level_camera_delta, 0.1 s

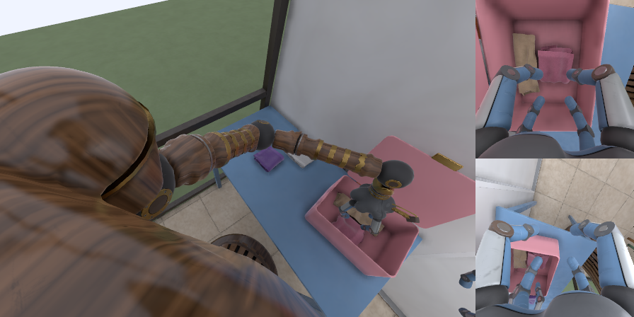R 679 618 -103, 0 100 0, -98 0 -17, 90, tips 0 -55 179, 54 0 179, 0 54 179, -54 0 179. L 496 717 171, 16 97 -18, -7 -17 -98, 72, tips 0 45 178, 45 0 179, 0 -46 179, -46 0 178. Base. Head 35 58. Camera 1687, 0 85 53, 100 0 0

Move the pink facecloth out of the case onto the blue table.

R500500500500500500499t500500500i500500500m500500500r500500500 L499506501500500500498t500498500i497500500m500502500r502500500 B500500500 E499500
